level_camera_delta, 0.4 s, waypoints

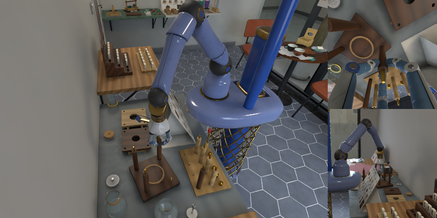R -11 653 548, 2 100 1, 75 -2 66, 16, tips 0 -15 146, 15 8 146, -13 8 146. Base. Camera 815, 1 64 77, 100 -2 0

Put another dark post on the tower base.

R500501499500500500485t500514493i483489490m518490490
